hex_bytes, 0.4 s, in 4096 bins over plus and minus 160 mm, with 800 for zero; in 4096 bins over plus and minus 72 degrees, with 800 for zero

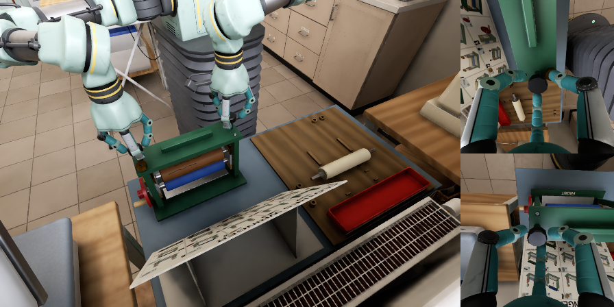R -232 398 369, 1 100 1, 100 0 -3, 36, tips 0 -28 146, 21 17 145, -15 17 144. L -8 400 481, 0 100 0, -76 0 65, 45, tips 0 31 147, 26 -15 146, -26 -15 146. Base. Camera 1369, -2 75 66, 100 2 0

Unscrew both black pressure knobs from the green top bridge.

8057FB8017FF801842C248008008008008008008008008008037FB7FC801801848AF0800800800800800800800800800800800800
